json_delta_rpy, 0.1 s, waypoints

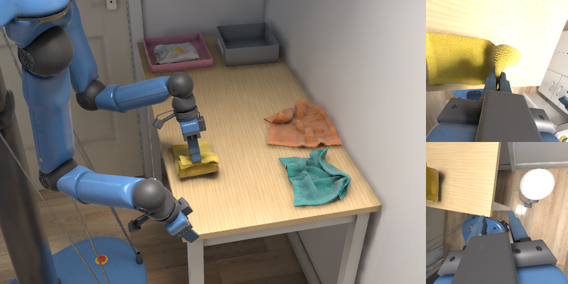R 348 -334 80, 41 32 -85, 30 -93 -21, 50. L 421 -51 82, 13 -25 -96, -5 -97 24, 11. Base. Camera 210 -1325 1093, 16 79 -60, 98 -20 0

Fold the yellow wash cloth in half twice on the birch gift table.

{"right": {"position": {"x": 0.5, "y": -0.1, "z": 0.3}}, "left": {"position": {"x": -0.5, "y": 15.5, "z": 6.4}, "rotation": {"roll": -3.1, "pitch": -0.3, "yaw": 0.0}, "grip": 0.10}, "base": {"forward": 0.2, "left": -0.2, "turn_left": 0.0}}
